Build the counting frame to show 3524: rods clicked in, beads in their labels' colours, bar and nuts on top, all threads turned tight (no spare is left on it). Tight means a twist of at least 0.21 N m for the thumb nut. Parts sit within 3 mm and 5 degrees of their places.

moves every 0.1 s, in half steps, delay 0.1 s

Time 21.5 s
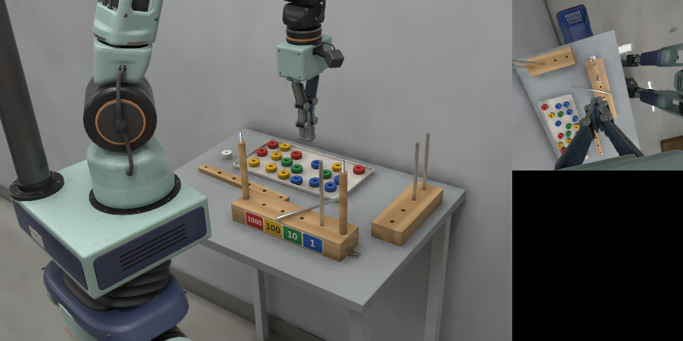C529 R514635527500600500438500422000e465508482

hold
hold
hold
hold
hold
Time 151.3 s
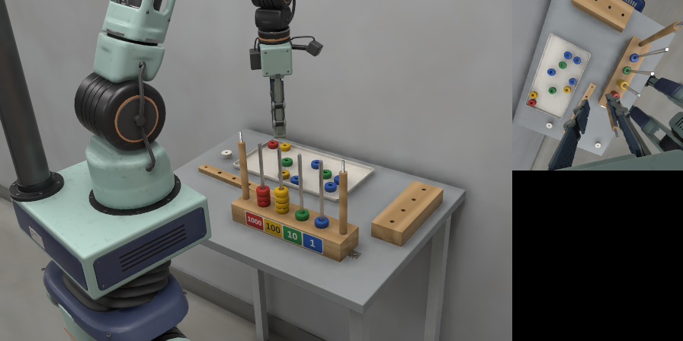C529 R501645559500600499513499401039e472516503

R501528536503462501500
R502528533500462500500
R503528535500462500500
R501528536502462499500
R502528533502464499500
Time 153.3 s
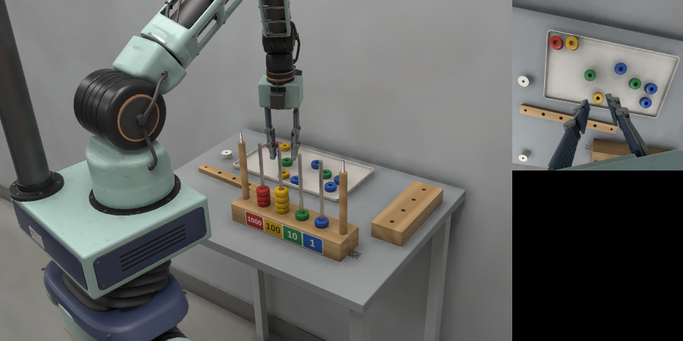C529 R503680591499600499598500478039e494550529

R500506500
R500500500
hold
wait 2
R500506500
R500516500
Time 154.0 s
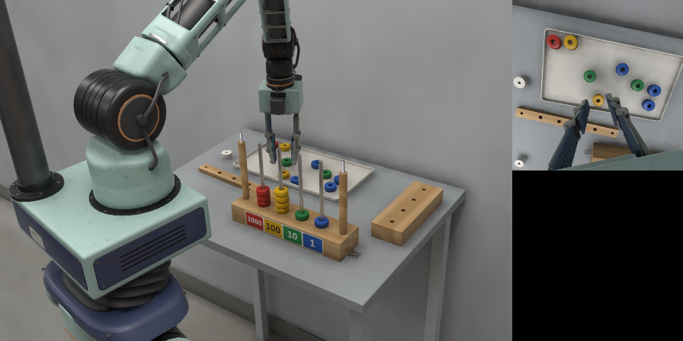C529 R503681591500600500598500478039e494550529

R500526500
R497532499
R497530499
R500520500
hold
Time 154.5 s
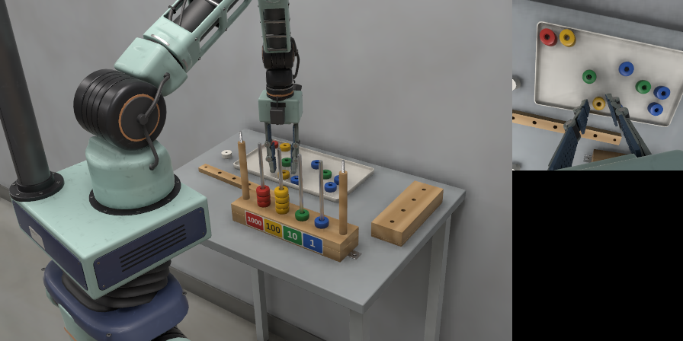C529 R503688591500600500598500478039e495554532

R500502500
R500500500500500500483
hold
hold
hold
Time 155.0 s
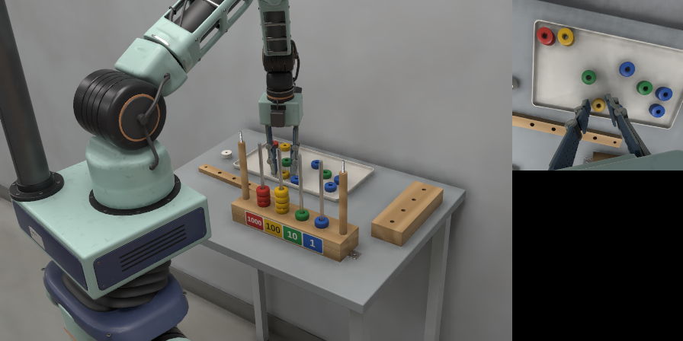C529 R503689591500600500598500478029e495555532

hold
hold
R500488500500504500493
R500472500500510500504
R500454496500516500500
R501446488500522500500
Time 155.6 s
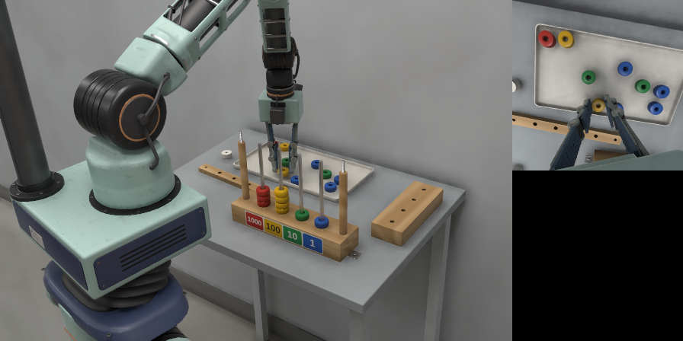C529 R503685591500600500596500473028e494550530

R500452484500526500500
R500462479498528501500
R499466473498532501500
R499466469498536501500
R500464466500536500500
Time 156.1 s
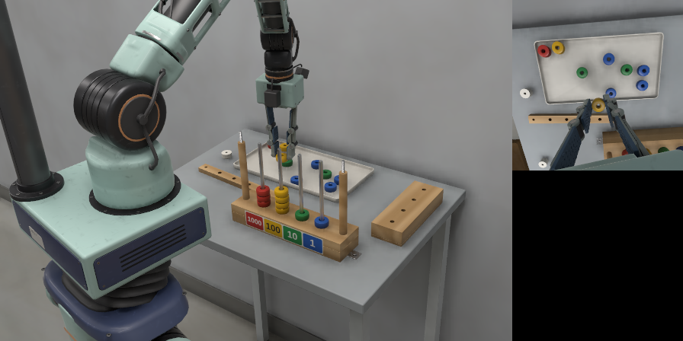C529 R503673585500600500586500448028e489539524

R499464464500536500500
R500464462498538501500
R498464462498538501500
R499466464498536501500
R501466463498536501500
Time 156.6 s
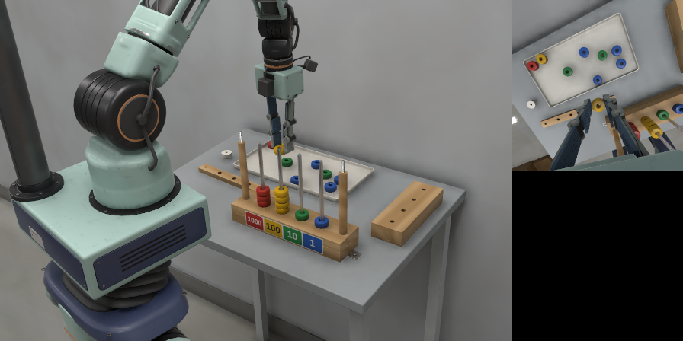C529 R503663575500600501562500422028e483529516

R501464463498538501500
R499464464500538500500
R499464464500536500500
R500466462498536501500
R500466462498538501500
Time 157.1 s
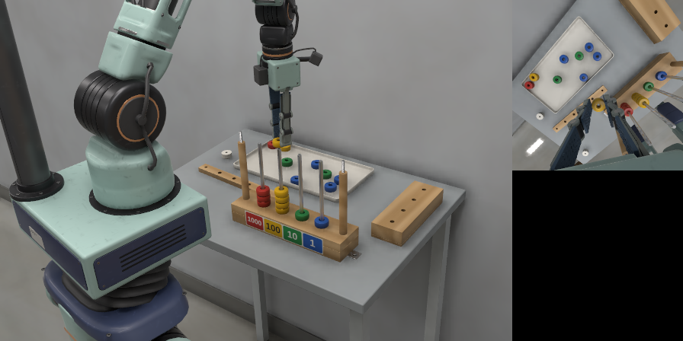C529 R502653565500600501531501405028e476520508

R499466464498538501500
R499464464497536499500
R501464463497536499500
R499464464500538500500
R500466462500538500500
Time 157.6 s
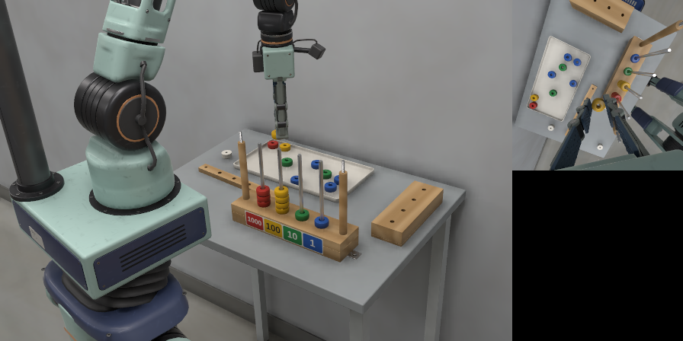C529 R502643555500600500496500400028e467513499

R500468462498536501500
R500470462498536501500
R498476458498536501500
R500482457500538500500
R500488454500538500500
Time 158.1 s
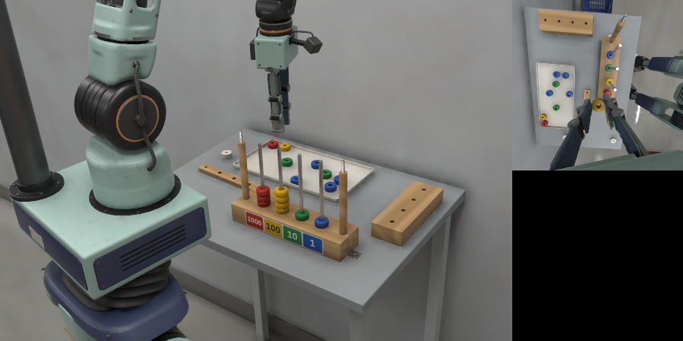C529 R502635544500600500461500408028e459508491

R500494454498536501500
R500502462498528501500
R499512473498520501500
R500520487
R499524494
